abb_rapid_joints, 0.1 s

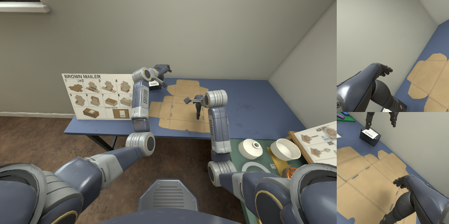R joints 3 25 -9 103 0 -91 7, 527 -167 908, 0 0 -100, 100 0 0, 96, tips 15 -12 123, 21 106 124, 4 106 125, -13 107 122, -28 104 102. L joints -25 51 27 65 12 -54 -42, 722 20 988, 46 -15 -88, -73 51 -47, 96, tips 15 12 123, 21 -106 124, 4 -106 125, -13 -107 122, -28 -104 102. Torso joints 579. Base. Head 0 53. Camera 109 -1 1433, 60 0 -80, 0 -100 0
T_ROB_R: MoveAbsJ [2.5,24.7,-9.1,103.0,-0.4,-90.6,6.9], vmax, fine, tool0;
T_ROB_R: g_MoveTo 96.0;
T_ROB_R: Set_thumb [14.9,-12.0,123.1];
T_ROB_R: Set_index [21.1,105.6,124.2];
T_ROB_R: Set_middle [3.9,106.3,125.3];
T_ROB_R: Set_ring [-12.6,106.7,121.6];
T_ROB_R: Set_little [-28.2,104.3,102.2];
T_ROB_L: MoveAbsJ [-24.6,50.6,26.7,65.0,11.6,-53.8,-42.1], vmax, fine, tool0;
T_ROB_L: g_MoveTo 96.0;
T_ROB_L: Set_thumb [15.0,12.0,123.1];
T_ROB_L: Set_index [21.1,-105.7,124.2];
T_ROB_L: Set_middle [4.0,-106.2,125.3];
T_ROB_L: Set_ring [-12.6,-106.9,121.5];
T_ROB_L: Set_little [-28.2,-104.4,102.2];
Set_torso [579.4];
Set_base [0.0,0.0,0.0];
Set_head [0.1,52.6];

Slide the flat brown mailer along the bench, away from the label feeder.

T_ROB_R: MoveAbsJ [2.5,24.8,-9.1,103.1,-0.4,-90.7,6.9], vmax, fine, tool0;
T_ROB_L: MoveAbsJ [-19.4,50.1,19.2,55.7,17.8,-47.2,-40.9], vmax, fine, tool0;
Set_base [0.0,0.1,0.0];
